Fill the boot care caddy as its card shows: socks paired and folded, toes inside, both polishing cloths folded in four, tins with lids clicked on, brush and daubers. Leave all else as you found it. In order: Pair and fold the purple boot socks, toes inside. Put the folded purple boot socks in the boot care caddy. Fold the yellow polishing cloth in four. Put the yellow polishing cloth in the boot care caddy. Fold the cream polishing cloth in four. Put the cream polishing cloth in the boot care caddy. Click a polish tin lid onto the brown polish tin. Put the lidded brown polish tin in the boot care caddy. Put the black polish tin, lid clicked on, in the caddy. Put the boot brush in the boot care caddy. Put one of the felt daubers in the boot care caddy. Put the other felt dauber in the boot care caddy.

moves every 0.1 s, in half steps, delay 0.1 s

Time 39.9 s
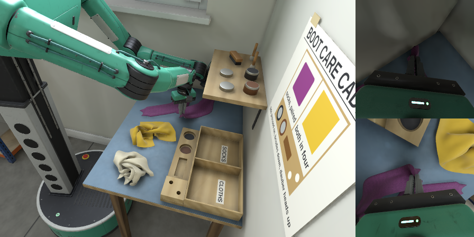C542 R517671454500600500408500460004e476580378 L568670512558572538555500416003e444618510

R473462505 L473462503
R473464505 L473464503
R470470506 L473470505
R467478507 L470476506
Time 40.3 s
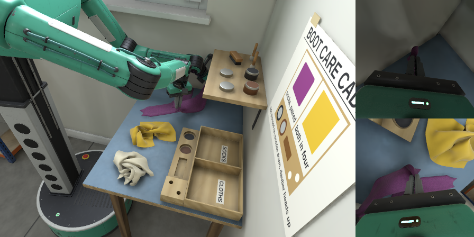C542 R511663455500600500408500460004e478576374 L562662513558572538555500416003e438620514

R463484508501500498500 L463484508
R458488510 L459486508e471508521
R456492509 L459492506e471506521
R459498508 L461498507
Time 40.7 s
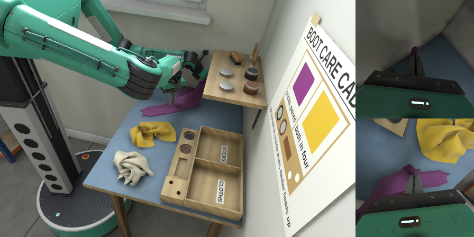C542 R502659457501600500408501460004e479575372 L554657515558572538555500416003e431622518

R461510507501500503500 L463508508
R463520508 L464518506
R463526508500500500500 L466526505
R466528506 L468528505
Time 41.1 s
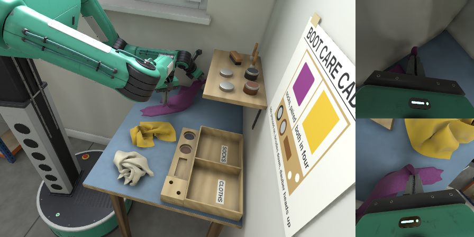C542 R494661459500600500408500460004e478577372 L546660516558572538555500416003e424624521

R466528506 L466528505
R466526506 L466526505
R468526505 L468526505
R468526505 L470526506
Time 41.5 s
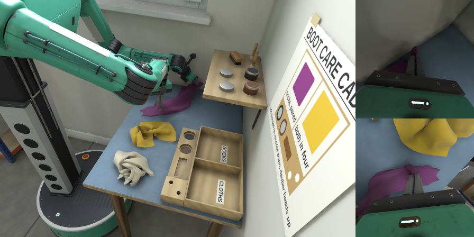C542 R487667461500600500408500460004e475582374 L539666518558572538555500416003e417626522

R473520503 L475518504
R482512502 L483512500
R491506501 L492506499
hold
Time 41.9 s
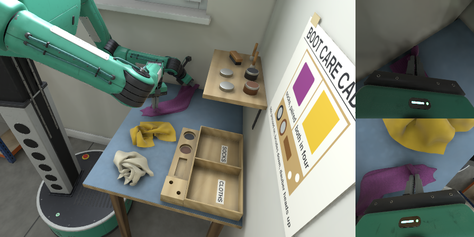C542 R482672462500600500408500460004e473585375 L534671519558572538555500416003e412627523

L498498499
hold
hold
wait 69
R494504500 L493504497
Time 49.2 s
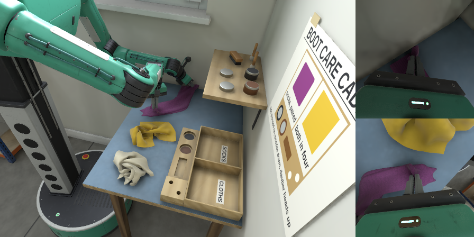C542 R482672463500600500408500460004e473585376 L534671519558572538555500417003e412627523

R490512503 L488510498
R486518503 L484516498
R485520505e493508512 L482520497
R485522505e493508514 L480522497
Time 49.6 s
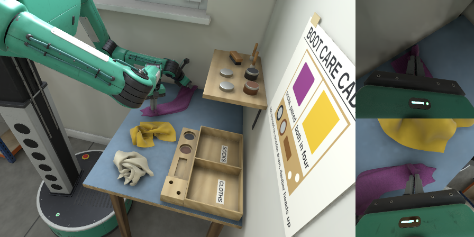C542 R480676463500600500408500460004e472587377 L531675519558572538555500417003e410627523

R485522505 L478522496
R486518503 L482516496
R490510503 L489510496e499500504
hold
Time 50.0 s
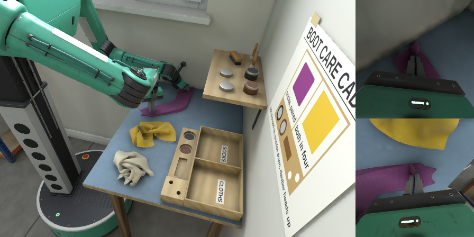C542 R477680465500600500408500460004e470589379 L528679518558572538555500417003e407628522

R499500497500500500506 L496500499500500500507
R499500497
hold
hold
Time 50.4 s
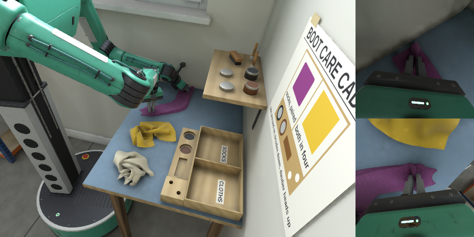C542 R477681465500600500408500460010e470589380 L527680518558572538555500416010e406628523

R499498497500500500511 L498498499500500500510
hold
R498498499500500500510 L498498499500500500510
hold
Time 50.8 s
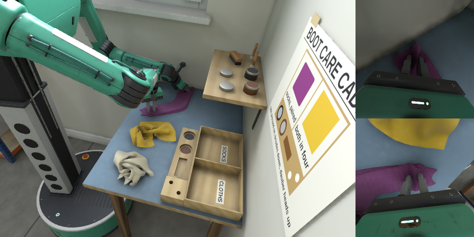C542 R477681465500600500408500460030e470589380 L527680518558572538555500416029e406628523

R498498499501500498510 L499498497500500500510
hold
R497500497500500500506 L499498497500500500506
hold
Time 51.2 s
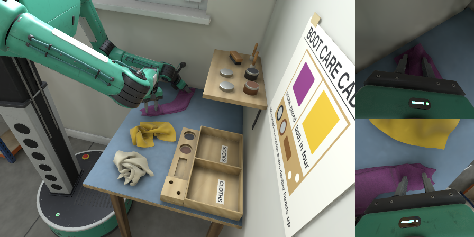C542 R477681465500600500408500460046e470589380 L527680518558572538555500417046e406628523

R499498497 L498498499
R499492497 L498492499
R498486499 L498486499
R498482499 L498482499
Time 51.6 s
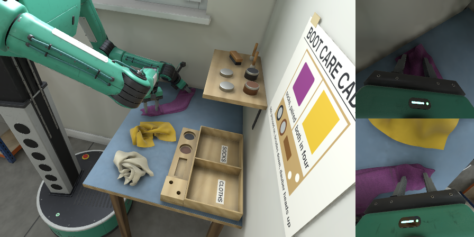C542 R477680465500600500408500460047e470589379 L527679518558572538555500417046e406628523

R498482499 L499482497
R498488499 L499488497
hold
L498496499
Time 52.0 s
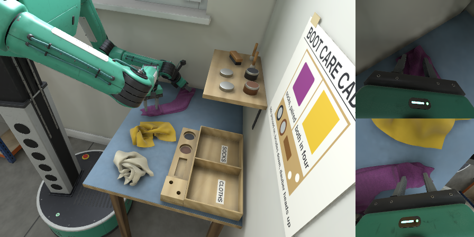C542 R477677465500600500408500460047e471588379 L527676518558572538555500417046e406627524

hold
L496494499
R499492497 L493480495
R499486497 L488462493
R497482497 L479454492
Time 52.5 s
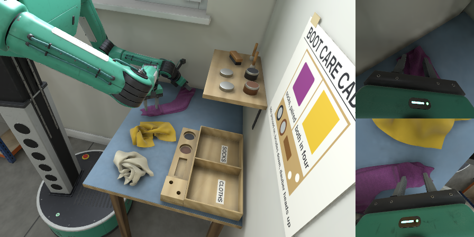C542 R477676465500600500408500460047e471588379 L526673518558572538555500416046e405627524

R494480498500500500504 L471452491499498502500
R494482498 L465456491499498504500
R494486498500500500504 L460462494497498503500
R494492498 L453468495496496505500e476498512
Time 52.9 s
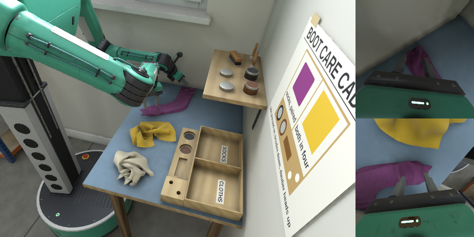C542 R476673465500600500408500460055e472586378 L520664516556574538556500417046e401627525

R493496497500500500504 L446470495498496506500
R491498497 L441472497498496506500
R488498498 L436474500496496505500
R484498498 L432478500496498505500
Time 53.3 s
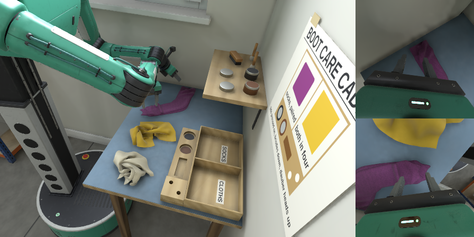C542 R475672465500600500408500460059e472586377 L508658516552577537558500419046e393627528

R480498497 L425482502498498506500e449490517
R480500497 L418486503498496506500e442486519
R479500499 L418490503496496505500
R481498499 L433494503496496505500
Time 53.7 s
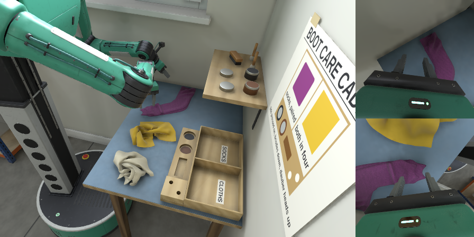C542 R471672464500600500408500460059e472587377 L491654517549580536560500420046e381625532

R485498499 L452496503
L474498501
hold
hold
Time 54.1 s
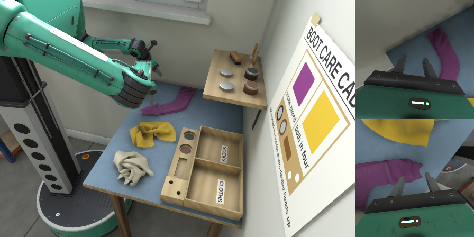C542 R469672464500600500408500460059e472587377 L482654517547581535561500421046e371622533

hold
R498500499501500498484
R500502500
R502504501503502499500
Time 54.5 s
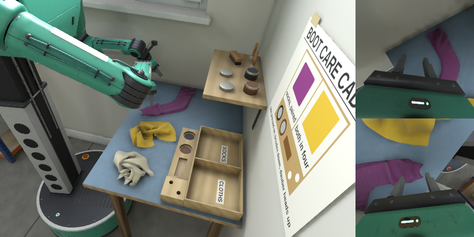C542 R469673464501600500408500460046e472587377 L482654517547581535561500421046e371622533

R504506500503502497500
R506508500501502496500
R506508500501502496500
R506508502501502496500
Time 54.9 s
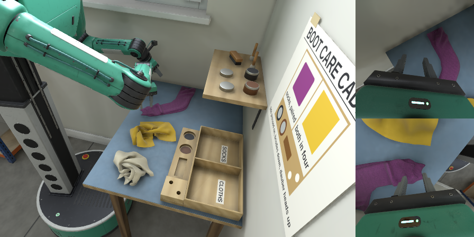C542 R470674465502600501408503462043e471588377 L482654517547581535561500421046e371622533

R506506502501502496500
R504506501501502496500
R503508499501502498500
R501510498
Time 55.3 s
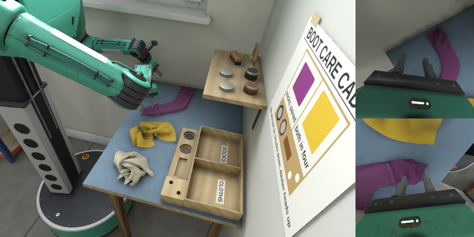C542 R472676466505600502407505463043e470589377 L482654517547581535561500421046e371622533

R498510499e500500506
R496508499
R498508499
R498510499
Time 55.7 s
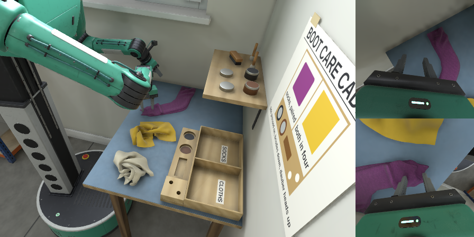C542 R472679466505600502407505464043e470590378 L482654517547581535561500421046e371622533

R499510497
R497508497
R496508499
R498510499
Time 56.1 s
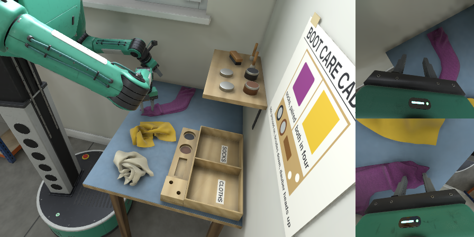C542 R472681466505600502407505464043e469591379 L482654517547581535561500421046e371622533

R498498499
hold
hold
hold
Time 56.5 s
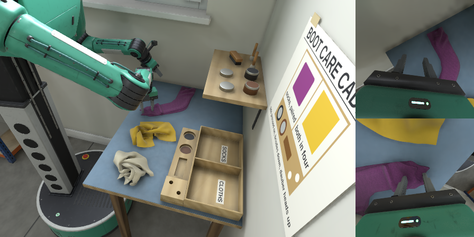C542 R472681466505600502407505464043e469591379 L482654517547581535561500421046e371622533

hold
hold
R499500497
hold
R499502497
R499504497
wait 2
R499504497500500500495
hold
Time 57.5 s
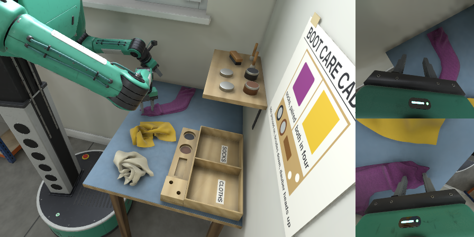C542 R472681466505600502407505464042e469591379 L482654517547581535561500421046e371622533

R499504497500500500495
hold
R497504497500500500495
hold
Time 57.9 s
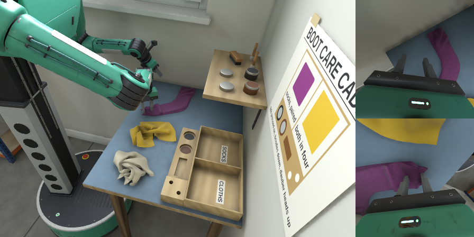C542 R472681466505600502407505464033e469591379 L482654517547581535561500421046e371622533

R497504497500500500495
hold
R497504497500500500493
hold
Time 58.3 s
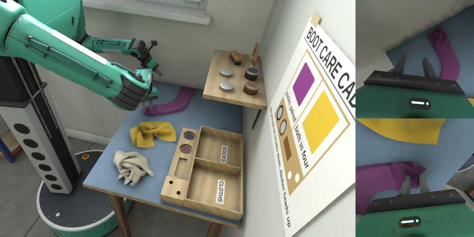C542 R472681466505600502407506464024e469591379 L482654517547581535561500421046e371622533

R497504497499500502496
hold
R497504497497500501495
hold
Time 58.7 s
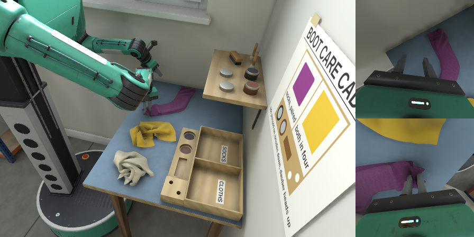C542 R472681466505600502407506463014e469591379 L482654517547581535561500421046e371622533

R497506497500500500497
hold
R497504497
hold
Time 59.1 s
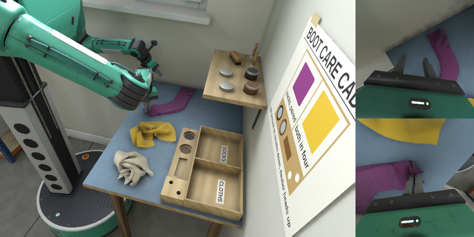C542 R472681466505600502407506463005e469591379 L482654517547581535561500421046e371622533

hold
R497504497499500502490
hold
R497504497500500500500
hold
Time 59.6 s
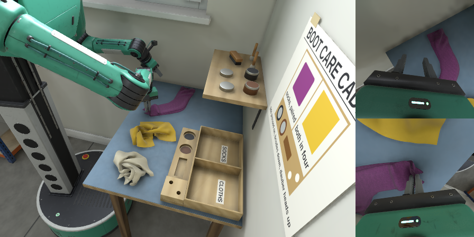C542 R472681466505600502407505463004e469591379 L482654517547581535561500421046e371622533

hold
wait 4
R497496497499502502500
R499486497
R503476499499502504500
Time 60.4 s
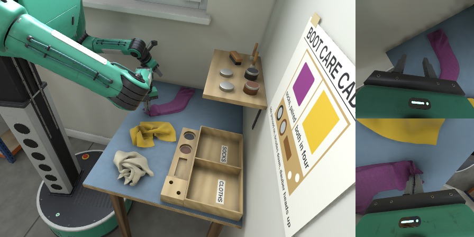C542 R472681466504600502407505464004e469591379 L482654517547581535561500421046e371622533

R506468502499502504500
R509466503499500504500
R514466503499496504500
R518470503499496504500
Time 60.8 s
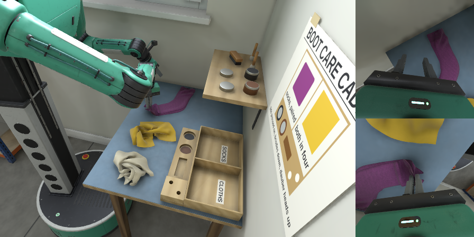C542 R474674466502600501407502464004e471588378 L482654517547581535561500421046e371622533

R520472503499496504500
R521474506499494502500
R523476506500492500500
R525480507500492500500
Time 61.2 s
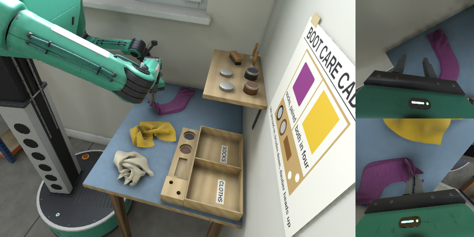C542 R478669468500600500408500461004e473585379 L482654517547581535561500421046e371622533

R529484509500492500500
R531488509500490500500
R530492511500488500500
R527496514501488498500
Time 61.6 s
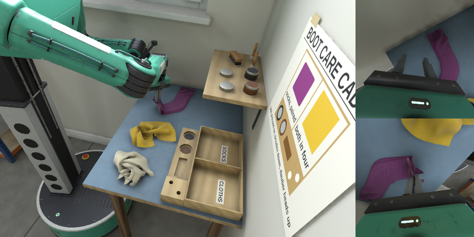C542 R486665470499600500411499454004e474582382 L482654517547581535561500421046e371622533

R529498515501490498500
R529500515500490500500
R526504516500492500500
R523510517501492498500
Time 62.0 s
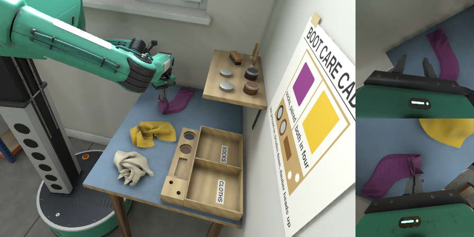C542 R492666474499600499415499447004e474581387 L482654517547581535561500421046e371622533

R522514515501494498500
R520518514500494500500
R519518513
R514516509501498498500
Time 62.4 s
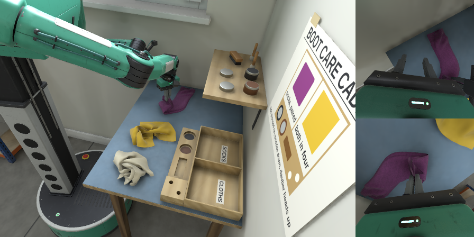C542 R498670478499600499418499443004e472581394 L482654517547581535561500421046e371622533

R507512505501498498500
hold
hold
R499498497
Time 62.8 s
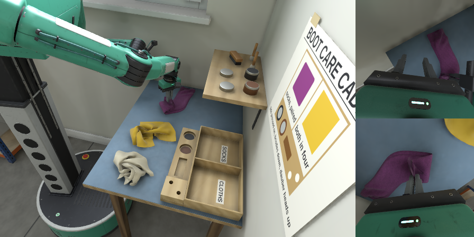C542 R499672479500600500418500443004e470583398 L482654517547581535561500421046e371622533

hold
hold
R502502501501500498500
R504508501503502497500
R506510500503504497500
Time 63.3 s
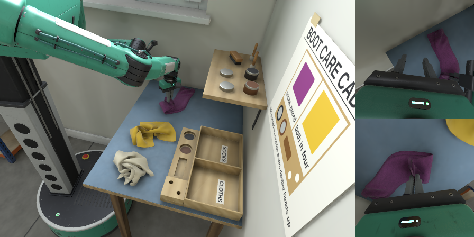C542 R500673480500600500418500443004e469583398 L482654517547581535561500421046e371622533

R509510499502506494500
R508508501502504494500
R506508502503504497510
hold
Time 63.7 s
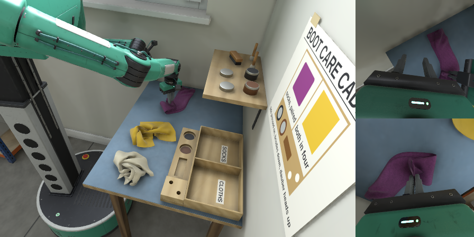C542 R502675480503600502416504446005e468584399 L482654517547581535561500421046e371622533

hold
hold
R499498497501500498508
R500500500501500496500
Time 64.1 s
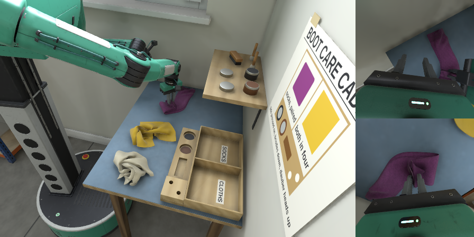C542 R502676480504600503415504447022e468584399 L482654517547581535561500421046e371622533

R504502501505500493500
R505504504505500493500
R506504502505500493500
R505502504505500493500
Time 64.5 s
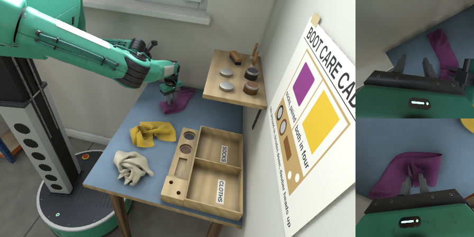C542 R503677481507600505416509447022e468585399 L482654517547581535561500421046e371622533

R507502503505500493500
R507502505505500491500
R509500503505500491500
R511500506505500493500
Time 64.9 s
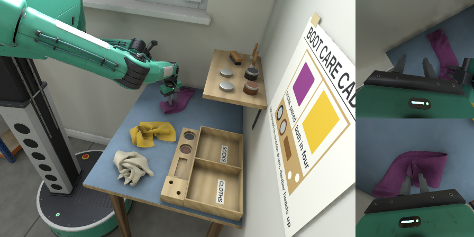C542 R505678482513599508416515447022e468585398 L482654517547581535561500421046e371622533

R511500506503500493500
R510500508503500493500
R511500506505500493500
R506500502504500495500
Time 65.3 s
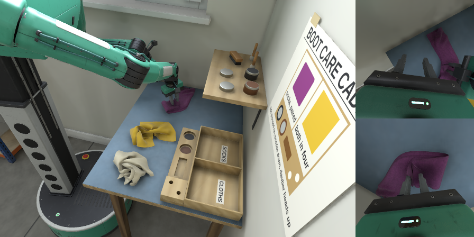C542 R508678484518598511417521448022e468585399 L482654517547581535561500421046e371622533

R503498499
hold
hold
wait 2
R498482499499500502500
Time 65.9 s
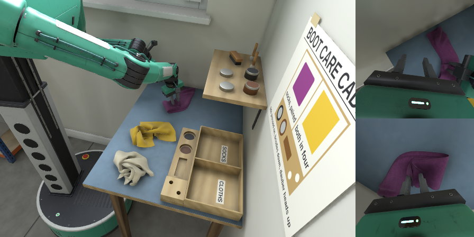C542 R509678485520597513418524448022e467585399 L482654517547581535561500421046e371622533

R500462500499500504500
R500452496496502505500
R493450489495504509500
R488452476494506511500
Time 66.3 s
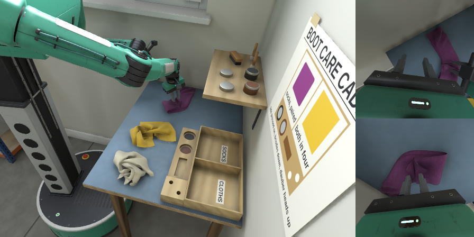C542 R509672484518598511417521448022e470582397 L482654517547581535561500421046e371622533

R482458461493508512500
R477464447493508512500e524478453
R474464439495508513500
R474466433495508513500
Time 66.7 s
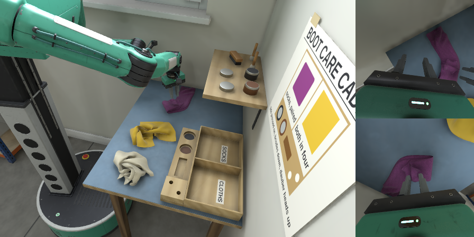C542 R506662477510599505413511452022e475577389 L482654517547581535561500421046e371622533

R475468431493508512500
R477470436494508511500
R482470440495508507500
R486472441499508504500
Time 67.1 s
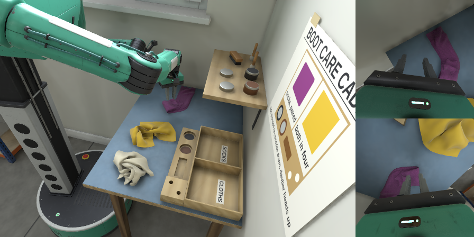C542 R501655462501600501410502457022e479574375 L482654517547581535561500421046e371622533

R487472442499510502500
R490472441499510502500
R491474439500508500500
R491476439500508500500
